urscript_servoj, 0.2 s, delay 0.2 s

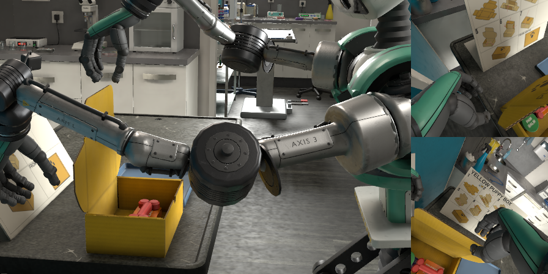R joints 100 20 -62 83 58 -99 52, 579 -34 304, 0 1 -100, 100 1 0, 24, tips 15 27 125, 21 66 125, 4 67 125, -13 67 122, -27 69 109. L joints 78 24 -34 49 69 -94 15, 633 189 153, -44 -43 -79, -90 22 38, 41, tips 15 -19 125, 21 -75 125, 4 -75 126, -12 -76 121, -28 -78 109. Torso joints 261. Base. Camera 238 1121 484, 12 -96 -25, -99 -13 2
servoj([1.7467, 0.3496, -1.0841, 1.4506, 1.0059, -1.7248, 0.9141]) # right
rq_move(191) # right
set_thumb([0.015, 0.027, 0.125]) # right
set_index([0.021, 0.066, 0.125]) # right
set_middle([0.004, 0.067, 0.125]) # right
set_ring([-0.013, 0.067, 0.122]) # right
set_little([-0.027, 0.069, 0.109]) # right
servoj([1.3638, 0.4224, -0.5899, 0.8501, 1.2127, -1.6448, 0.2614]) # left
rq_move(145) # left
set_thumb([0.015, -0.019, 0.125]) # left
set_index([0.021, -0.075, 0.125]) # left
set_middle([0.004, -0.075, 0.126]) # left
set_ring([-0.012, -0.076, 0.121]) # left
set_little([-0.028, -0.078, 0.109]) # left
set_torso([0.261])
set_base([0.000, 0.000, 0.0000])

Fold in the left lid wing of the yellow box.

servoj([1.7440, 0.3509, -1.0846, 1.4558, 1.0023, -1.7230, 0.9176]) # right
rq_move(190) # right
servoj([1.3332, 0.3912, -0.5968, 0.9262, 1.1950, -1.6296, 0.3409]) # left
set_base([0.000, 0.000, 0.0002])
